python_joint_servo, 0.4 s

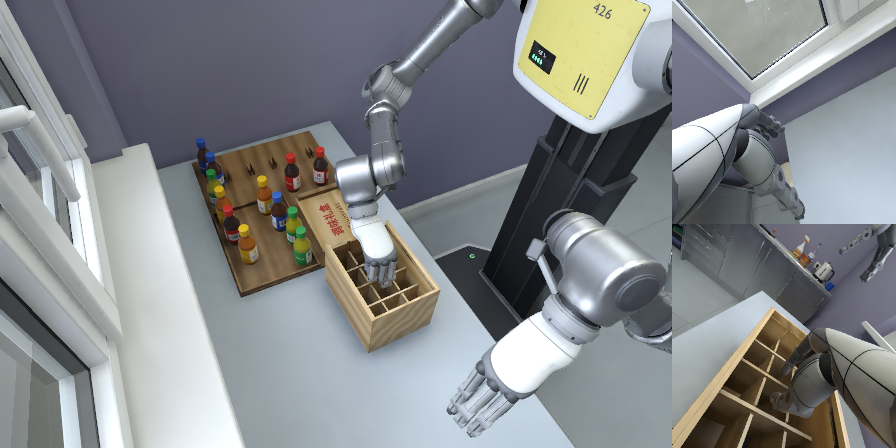R joints 32 20 -52 100 55 -60 -29, 528 60 111, 6 10 -99, 4 99 11, 18, tips 15 27 134, 16 75 135, 7 46 77, -11 43 71. L joints 16 37 2 126 28 -103 30, 566 412 332, 0 0 -100, -98 -17 0, 104, tips 9 10 133, 25 -112 135, 7 -113 135, -11 -113 131. Torso joints 841. Base. Camera 867 538 964, -28 -58 -76, -90 43 0
right.servo_j([0.552, 0.356, -0.904, 1.743, 0.955, -1.049, -0.511])
right.gripper.move(0.018)
right.move_thumb(0.015, 0.027, 0.134)
right.move_index(0.016, 0.075, 0.135)
right.move_middle(0.007, 0.046, 0.077)
right.move_ring(-0.011, 0.043, 0.071)
left.servo_j([0.286, 0.642, 0.036, 2.198, 0.482, -1.790, 0.529])
left.gripper.move(0.104)
left.move_thumb(0.009, 0.010, 0.133)
left.move_index(0.025, -0.112, 0.135)
left.move_middle(0.007, -0.113, 0.135)
left.move_ring(-0.011, -0.113, 0.131)
torso.move(0.841)
base.move(0.000, 0.000, 0.000)

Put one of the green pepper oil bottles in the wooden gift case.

right.servo_j([0.504, 0.437, -0.882, 1.942, 0.646, -1.106, -0.339])
right.move_index(0.016, 0.074, 0.135)
right.move_middle(0.007, 0.047, 0.080)
